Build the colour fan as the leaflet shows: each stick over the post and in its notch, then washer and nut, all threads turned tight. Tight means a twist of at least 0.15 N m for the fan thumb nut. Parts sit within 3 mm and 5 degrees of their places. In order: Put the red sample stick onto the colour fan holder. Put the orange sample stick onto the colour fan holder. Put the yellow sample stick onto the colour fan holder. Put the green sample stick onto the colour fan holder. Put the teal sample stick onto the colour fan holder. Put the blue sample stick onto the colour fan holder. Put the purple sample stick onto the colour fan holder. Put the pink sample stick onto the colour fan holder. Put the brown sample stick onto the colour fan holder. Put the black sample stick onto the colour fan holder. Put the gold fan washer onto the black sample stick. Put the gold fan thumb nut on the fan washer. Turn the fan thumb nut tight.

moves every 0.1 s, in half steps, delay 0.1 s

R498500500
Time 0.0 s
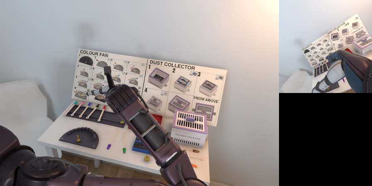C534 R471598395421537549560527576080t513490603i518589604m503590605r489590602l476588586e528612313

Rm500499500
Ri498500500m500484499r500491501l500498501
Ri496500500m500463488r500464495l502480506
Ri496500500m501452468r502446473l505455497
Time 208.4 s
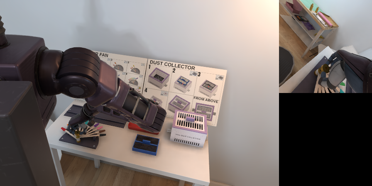C534 R436674420500600499400500508010t514523591i515554592m505537555r492534550l483532546e513617385

R498506498
R498506500
R498508500
R498506500
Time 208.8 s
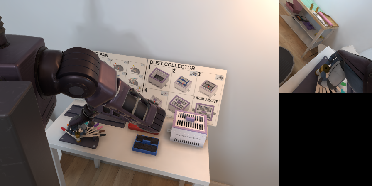C534 R436676420500600499400500508010t514523591i515554592m505537555r492534550l483532546e513617385

R498506498
R498504498502500500500
hold
hold
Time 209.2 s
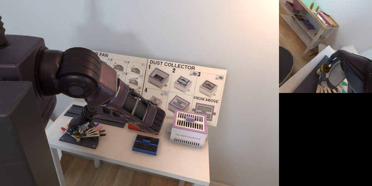C534 R436676420500600500400500508010t514523591i515554592m505537555r492534550l483532546e513618384

hold
hold
hold
R498502498
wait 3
R500500498500502500500t500503499i500497499m500500506r500500505l499500504
R500500500500506500500t501507498i501494498m500500504r500501503l499501502
R500500500500512500500t501509497i502491496m500500501r500501500l500501500
R498500500500520500500m500500497
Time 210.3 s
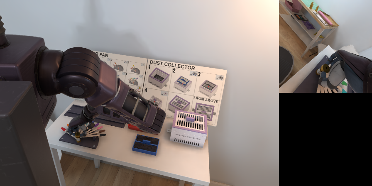C534 R436676420500600500401500510010t514523590i515555592m505537560r492534553l482533548e513618383

R500500500500538498500l501500498
R500500498500558498500m500500497r500500498l500500498
R500500498500578500500
R498500498500590500500
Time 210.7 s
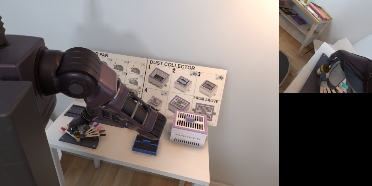C534 R437676420500600499408500539010t514523590i515554592m505537556r492534550l482533546e512622374

R498500498502598500500m500500498r500500498l500501498e434560389
R500500498502600498500
R500500498502600498500
R500500498500598498500m500501499r499501499l500501499
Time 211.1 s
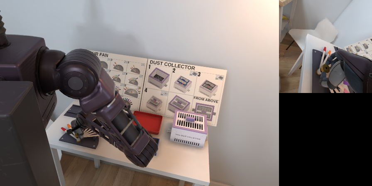C534 R437676420499600499450500586010t514523591i515554592m505537554r492534548l482534544e497633354

R500500498500598498500
R500500498502596498500
R498500498502590498500
R498500498500574498500
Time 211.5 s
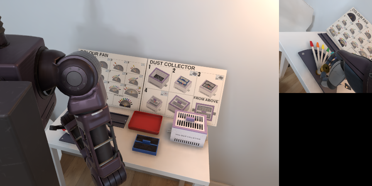C534 R437676420499600499504501600010t514523591i515554592m505538553r491535548l482535543e478637343

R498500498500544498500t502509496r500501499
R498500500500520498500
hold
R498500500
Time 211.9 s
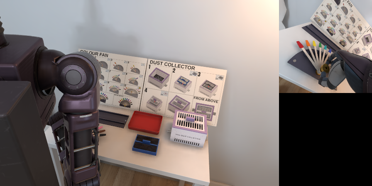C534 R437677420500600500538501592010t515523590i515554592m505538553r491536547l482535543e463638339

hold
R498500500500498500500t500505498i500495498
R498500502500496500500t499500500i500499500
R496500503502486500500t500498500i500502500
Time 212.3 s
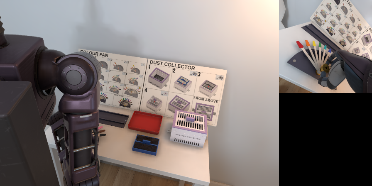C534 R437677420500600500537500593010t515523591i515555592m505538553r491536547l482535543e463638339

R498500502502472498500t500495501i500504500e543502510
R498500502500444498500t500496500
R499500504498412500500
R499500504498386500500i500502500m500499504r500500501l500499501e659478569
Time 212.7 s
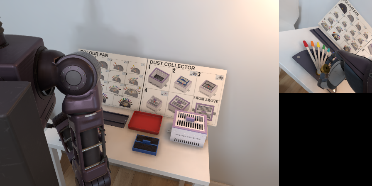C534 R437677420501600500504500600017t514518591i515558592m505538553r491536547l482535543e477637343

R496500503500376502500i499501500m500499506r500498505l500498504
R496500501498374502500m500499506r500499504l500499503
R496500501498376500500m500500505r500498504
R498500500498376500500t500501500m500500504r500498503l501499503
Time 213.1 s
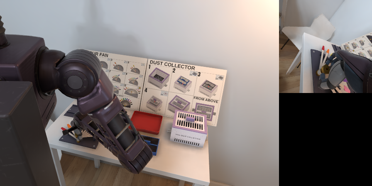C534 R436677420501600501428500570017t514518591i514559592m505537559r491534551l481534546e506628364

R500500502498376500500
R500500502496376501500r500500502e524436628
R498498502496376501500l500500502
R496496501496374503500r500501501
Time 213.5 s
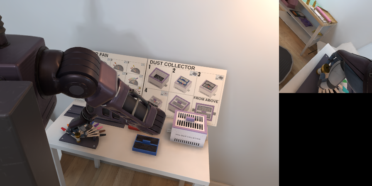C534 R437677420502600501400502495016t514519591i514559592m505537562r492533554l482532549e512616388

R494496499498374502500r500501501
R493498497498382502500e439478588
R493498497498396500500r500500501e439462592
R498498500498424500500e455458577
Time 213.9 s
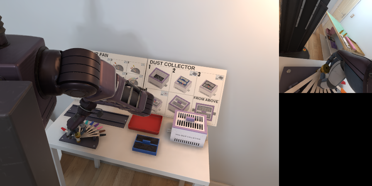C534 R436677420500600501433500426016t514519591i514559592m505537562r492534555l482533550e501611405

R500498500498460498500
hold
R500498498
hold
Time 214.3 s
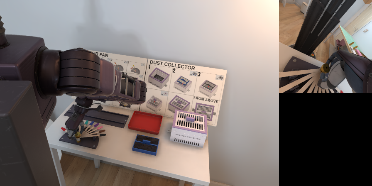C534 R436677420500600500447500415016t514519591i514559592m505537562r492533555l482533550e498608411

hold
hold
Rt500505500i501495500
R498500498500504500500e505492503
R498500498500510500500i501495500
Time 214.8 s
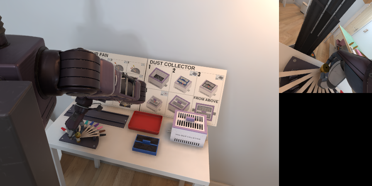C534 R436677420500600500447500415013t514521591i514557592m505537562r492533555l482533550e498608411

R500500498500520500500t500499499i500499499
R500500498500540500500t500502498i500496498m500500499r500500499l500500499
R500500500502562500500t501505497i501494497m500500497r500500497l501500498
R500500500502586500500t501508497i501493497
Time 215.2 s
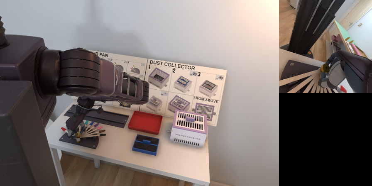C534 R436677420501600500427500432011t514522590i515555591m505537561r492533554l482533549e503608408

R500500500502604500500i501493497m500500497l501501498
R500498500500616500500t501508498i501492497m500500497r500500498l501500498
R500498500500618502500r500500498
R500498498502618502500m500500497r500500498l500500498
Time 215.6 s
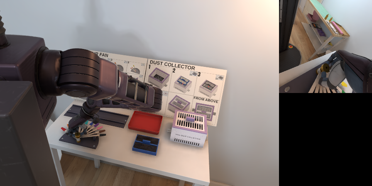C534 R436677421502600500401502488010t514523590i515554591m505537558r492533552l483533547e512608399

R498498498502616502500t502508497r500500498l500500498
R498498498502616502500
R498498498502618502500m500500498r500500498l500501498
R498498500502620500500
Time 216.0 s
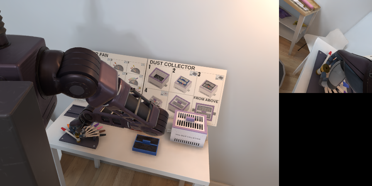C534 R437677420500600499426501568009t514523591i515554591m505537555r492533550l482533545e513621376

R498498500502622500500
R498498500504620497500m500501499r500501499l500501499
R498498500504616497500e354564397
R496498501502606498500e334548399
